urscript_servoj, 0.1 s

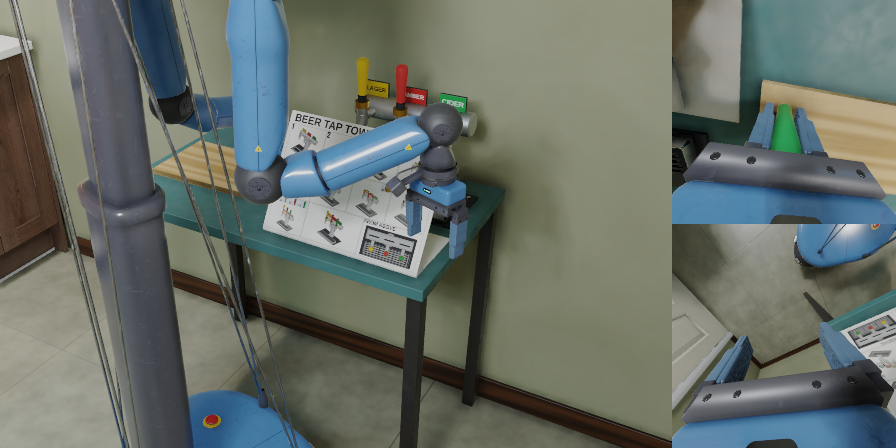R joints 41 -10 125 0 -113 -41, 290 -401 241, 1 -1 -100, 0 100 -1, 94. L joints 11 0 77 0 -78 9, 414 283 38, 0 0 -100, -35 94 0, 29. Torso joints 825. Base. Camera -616 -1202 969, 55 66 -50, 76 -64 -1
servoj([0.7234, -0.1811, 2.1799, 0.0006, -1.9801, -0.7238]) # right
rq_move(0) # right
servoj([0.1977, 0.0064, 1.3438, -0.0015, -1.3528, 0.1597]) # left
rq_move(176) # left
set_torso([0.825])
set_base([0.000, 0.000, 0.0000])

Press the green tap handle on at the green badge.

servoj([0.1977, 0.0080, 1.3405, -0.0016, -1.3512, 0.1595]) # left
rq_move(255) # left
set_base([0.000, 0.000, -0.0003])
